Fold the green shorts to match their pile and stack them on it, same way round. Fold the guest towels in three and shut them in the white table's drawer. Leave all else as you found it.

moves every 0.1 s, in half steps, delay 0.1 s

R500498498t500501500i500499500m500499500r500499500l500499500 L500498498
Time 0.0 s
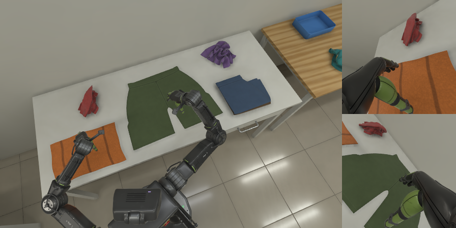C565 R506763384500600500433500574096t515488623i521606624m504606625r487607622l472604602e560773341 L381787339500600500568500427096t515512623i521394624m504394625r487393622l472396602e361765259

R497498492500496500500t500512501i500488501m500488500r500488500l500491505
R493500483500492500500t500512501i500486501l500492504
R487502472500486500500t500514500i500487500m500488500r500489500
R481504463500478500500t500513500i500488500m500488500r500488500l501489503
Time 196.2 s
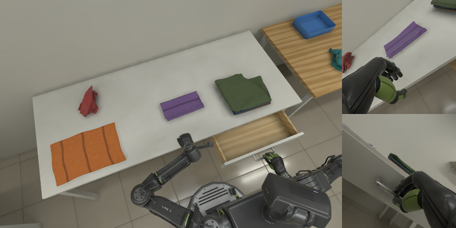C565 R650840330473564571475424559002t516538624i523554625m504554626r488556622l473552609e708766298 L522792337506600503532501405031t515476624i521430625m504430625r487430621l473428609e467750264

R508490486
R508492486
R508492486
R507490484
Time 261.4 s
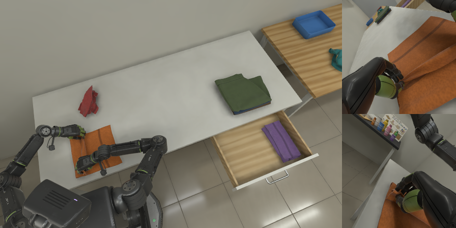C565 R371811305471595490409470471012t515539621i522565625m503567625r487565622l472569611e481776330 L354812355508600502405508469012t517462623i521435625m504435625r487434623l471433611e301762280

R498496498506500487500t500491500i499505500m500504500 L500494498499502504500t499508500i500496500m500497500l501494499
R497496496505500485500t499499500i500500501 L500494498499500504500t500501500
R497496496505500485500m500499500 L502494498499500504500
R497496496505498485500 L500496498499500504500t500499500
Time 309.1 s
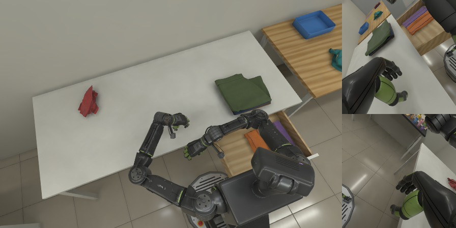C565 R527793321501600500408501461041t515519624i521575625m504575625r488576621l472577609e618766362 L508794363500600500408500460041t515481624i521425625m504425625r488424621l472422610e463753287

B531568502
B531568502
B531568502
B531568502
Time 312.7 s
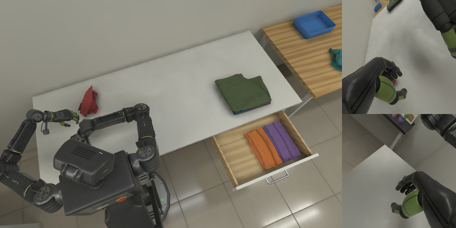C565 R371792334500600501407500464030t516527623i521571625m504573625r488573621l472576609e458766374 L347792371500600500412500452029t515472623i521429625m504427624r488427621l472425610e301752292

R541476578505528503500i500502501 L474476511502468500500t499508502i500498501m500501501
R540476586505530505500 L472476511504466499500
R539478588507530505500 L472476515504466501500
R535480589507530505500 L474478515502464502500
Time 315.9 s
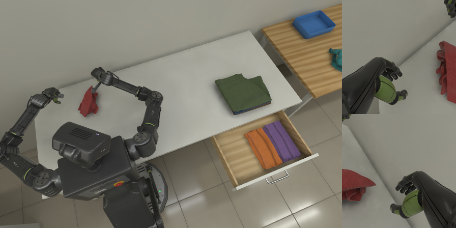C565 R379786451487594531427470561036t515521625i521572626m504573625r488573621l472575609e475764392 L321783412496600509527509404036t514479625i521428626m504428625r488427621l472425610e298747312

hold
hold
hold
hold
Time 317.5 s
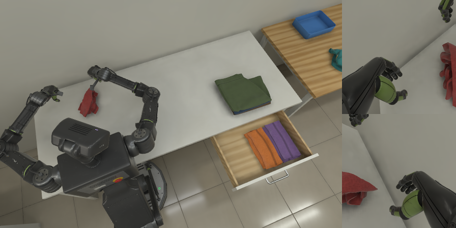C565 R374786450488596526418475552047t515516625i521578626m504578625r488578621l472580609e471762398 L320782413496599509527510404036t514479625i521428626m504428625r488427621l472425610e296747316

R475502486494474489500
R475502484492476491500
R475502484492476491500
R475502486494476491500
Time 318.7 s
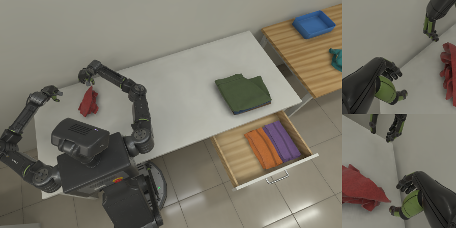C565 R362788444496599511402495517047t515516625i521578626m504578625r488578621l472580609e452755399 L320782413496599509527510404036t514479625i521428626m504428625r488427621l472425610e296747316

hold
R504500499
R506504499501500504500
R510512498501500508500
R512520498500500512500
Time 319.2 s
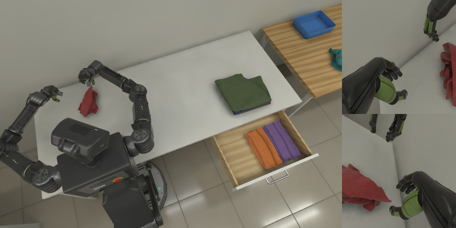C565 R362789444495599511402493517047t515516625i521578626m504578625r488578621l472580609e453755399 L320782413496599509527510404036t514479625i521428626m504428625r488427621l472425610e296747316

R510522498499500516500
R510526498499500516500
R506526499499500516500
R504526499501500516500
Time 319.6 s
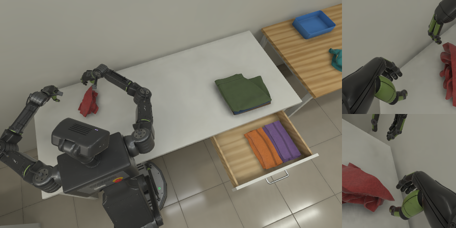C565 R363794444484598511403482517047t515516625i521578626m504578625r488578621l472580609e458762398 L320782413496599509527510404036t514479625i521428626m504428625r488427621l472425610e296747316

R500524500501500514500
R496524501500500512500
R494520501500500510500
R494514499499500508500
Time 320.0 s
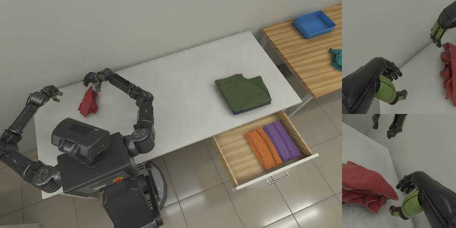C565 R362800444474596511405472517047t515516625i521578626m504578625r488578621l472580609e461768395 L320782413496599509527510404036t514479625i521428626m504428625r488427621l472425610e296747316

R496506499
R500502498500500502500
hold
hold
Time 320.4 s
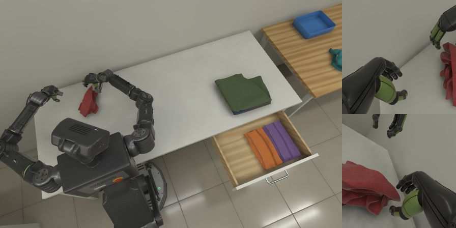C565 R361802444471595511406469517047t515516625i521578626m504578625r488578621l472580609e460770394 L320782413496599509527510404036t514479625i521428626m504428625r488427621l472425610e296747316

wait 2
Rt500505499i500497499m500499500r500498500l500497500
R502498498t501515498i500492499m500497500
Rt500506499i500497500m500499500
Rt501513497i500492499m500495499
Rt499499500i500499500m500499500r500496500l500497500
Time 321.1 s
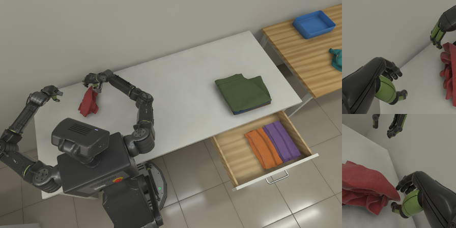C565 R361802444471595511406469517033t516526623i521572625m504576625r488576621l472577609e460770394 L320782413496599509527510404036t514479625i521428626m504428625r488427621l472425610e296747316

R502500498t500506499i500496499m500497499
Rt499495502i500500501m500496501r500496500l500495500
Rr500496500
Ri500502501m500500501r500496500l500496500
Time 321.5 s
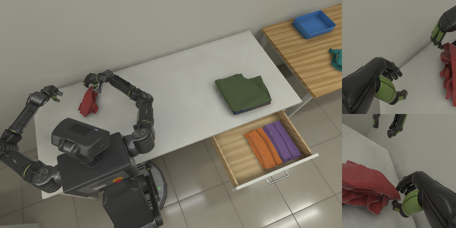C565 R361802444471595511406470517026t515529623i521569625m504572625r488572621l472574609e460770394 L320782413496599509527510404036t514479625i521428626m504428625r488427621l472425610e296747316

Ri500499500m500498500r500499500l500499500
R502498498t500503499i500497499r500497500l500497500
Rt502516496i500490498m500494499
Rt501507499i500496499m500498499
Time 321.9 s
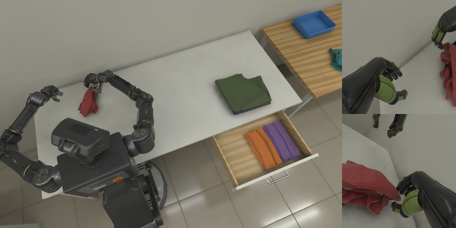C565 R361802444471595511406469517026t515527624i521567625m504569625r488568621l472570609e460770394 L320782413496599509527510404036t514479625i521428626m504428625r488427621l472425610e296747316

Rt502517495i499491498m500495498r499496500l500496500
R502498498t499496501i500501501m500499500r499495500l500495500
Rt500509497i500495499m500496499
Rt499494502i500502501m500501501r500497500l500497500
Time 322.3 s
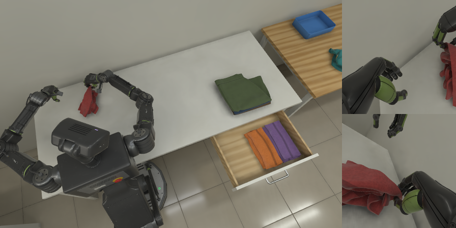C565 R361802444471595511406469517010t516538621i521561624m504565624r487563621l472565609e460770394 L320782413496599509527510404036t514479625i521428626m504428625r488427621l472425610e296747316

R502498498t501510497i500494498m500497499
Rt502520491i499489496m500494498
Rt502519492r500499500l500499500
Rt504524487i499484494m500493498r500498500l500498500
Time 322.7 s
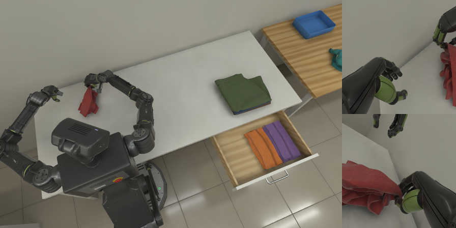C565 R361802444471595511406469517000t516544620i520559624m504560623r487561621l472563609e460770394 L320782413496599509527510404036t514479625i521428626m504428625r488427621l472425610e296747316

R502498498t504524487i500483493r500498500
Rt505526485i500481492m501493497r500498500l500498500
Rt505526485i500479492m501492497r500498500l500498500
R501498496r500498500l500498500
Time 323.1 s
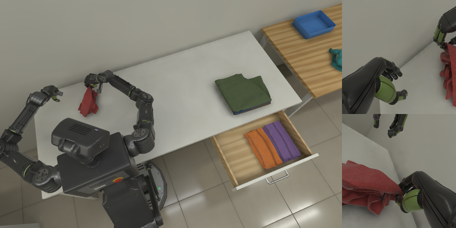C565 R361803444471595511406469517000t516547620i521560624m504559623r487558621l472560609e460771394 L320782413496599509527510404036t514479625i521428626m504428625r488427621l472425610e296747316

R503500495t504525485m500491497r500498500l500498500
R504500497t504526484i494480491m500490496r500498500l501498500
Rm500489496r500498500l501498500
Rr500498500l500498500
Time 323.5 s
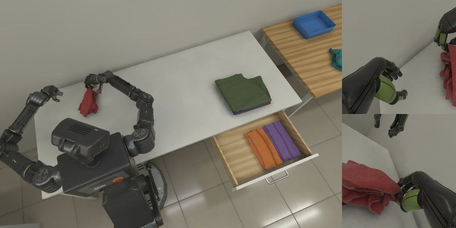C565 R361803444471595511406470517000t518548620i530556624m504559624r487556621l473558609e461771394 L320782413496599509527510404036t514479625i521428626m504428625r488427621l472425610e296747316

Rt503527484i490483493r500498500
Rm501489496l500498500
Ri490482492m501489495
Rt504528483i491480491m501488495r500498500l500498500
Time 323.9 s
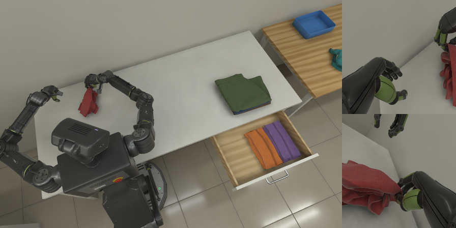C565 R361803444471595511406469517000t517549620i527557625m504558625r487554621l472555609e461771394 L320782413496599509527510404036t514479625i521428626m504428625r488427621l472425610e296747316

Ri495477490
Rt506527483i497476489
Rt505528482l500499500
Ri495476489m501489495r500499500
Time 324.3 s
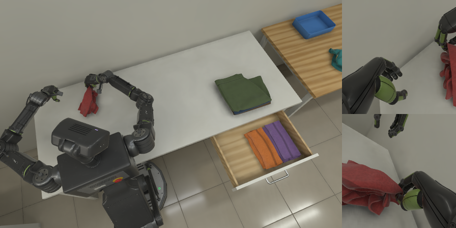C565 R361803444471595511406469517000t515550620i524558626m504557625r487552621l472554609e460771394 L320782413496599509527510404036t514479625i521428626m504428625r488427621l472425610e296747316

Rt506528482
R502490498 L502498498502500498500t501503500i500497500m500497500r500497500l500497500
R501480496500502500500m500489495 L499496496501500494500
R501462494500506500500 L497496492502502489500t500502500
R500448490498508502500e510476512 L494494491505502485500
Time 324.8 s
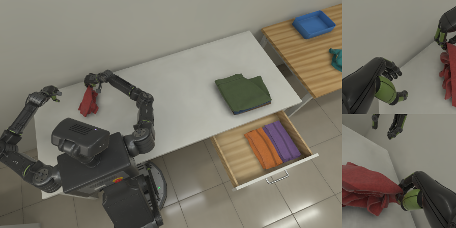C565 R361800444471595511406470518000t514549620i523558626m503557625r487551621l472553609e461770394 L320782413499600510528510404041t515481625i521425626m504425625r488425621l472423610e295747315

R502436487498510502500t506529482 L494494489507502480500
R504430487498512500500 L496494489508502478500
R506428487498514500500 L498494488508502476500
R508426488498516502500 L500494490508500476500
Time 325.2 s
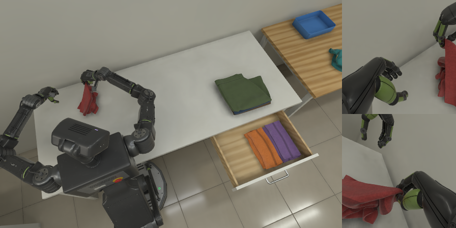C565 R361787441471595513409469526000t514550620i523558626m503557625r487551621l472553609e464765397 L319782411513598514527510404041t515481625i521425626m504425625r488424621l472422610e293749310

R510428486499518504500 L500494490507500474500
R514428485499520506500 L504494487507500472500
R518428487499520506500 L503496485507498472500
R518428487499520504500 L505494485509498472500
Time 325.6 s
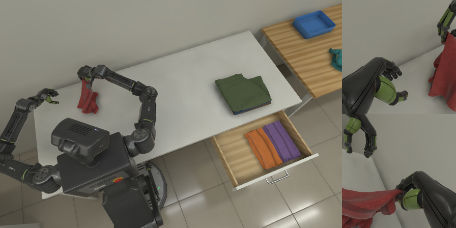C565 R363772439470594517414466539000t514550620i523558626m503557625r487551621l472553609e467760399 L320781409532593519529510405041t515481625i521425626m504425625r488424621l472422610e291751304

R518430487499522504500 L506496487509498472500
R518432488501522506500 L506496487507500472500
R519434490501522504500 L508496488507500472500
R519432490501522504500 L506496489509498474500
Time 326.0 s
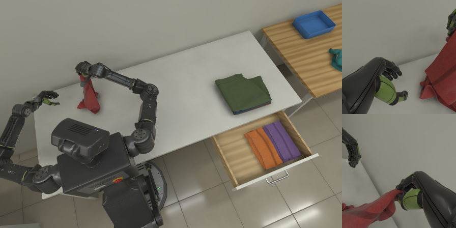C565 R367757437469593522423462552000t514550620i523558626m503557625r487551621l472553609e469756400 L321780406550583525532509406041t515481625i521425626m504425625r488424621l472422610e290754298

R517432491503522504500e493466507 L510498490511496473500
R517434491502524502500e491460508 L512496490511496473500
R517436493502524502500 L513496492509496474500
R517440495502522502500 L515498493510496476500
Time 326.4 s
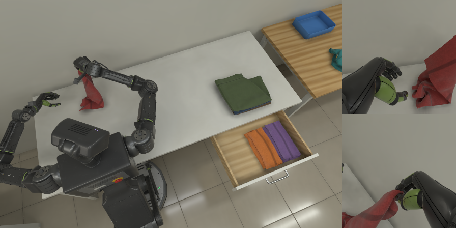C565 R370743435471592528435460564000t514550620i523558626m503557625r487551621l472553609e468749401 L323779405565569532536509407041t515481625i521425626m504425625r488424621l472422610e290757292

R516450497502518502500 L513500495509498480500
R512462498502514502500 L509498496505498485500
R510476498 L508498497502498491500e499500496
R506488497500504500500 L506498499501500496500
